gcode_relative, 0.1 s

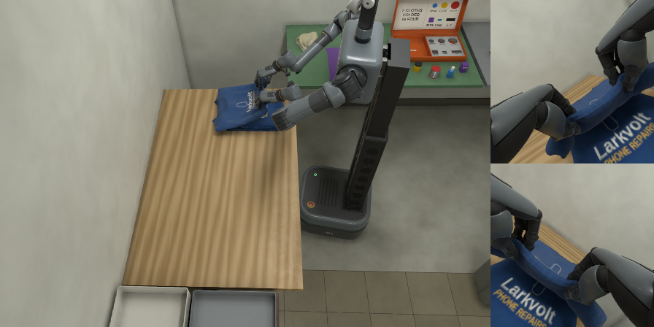R 520 -172 144, 22 19 -96, 92 28 27, 2, tips 16 34 125, 24 52 125, 6 53 126, -13 47 121. L 492 -48 142, 36 -7 -93, -93 -8 -36, 3, tips 16 -35 125, 24 -54 126, 6 -54 126, -13 -49 122. Base. Camera 167 1461 1758, 16 -56 -81, -97 -22 -5

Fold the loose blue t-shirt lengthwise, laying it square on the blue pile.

T1 G91 G1 X-6.3 Y-1.4 Z-6.5 A0.5 B-0.5 C-0.5 S0.0
T2 G91 G1 X-5.9 Y-2.0 Z-6.8 A-0.1 B-0.3 C-0.1 S0.0
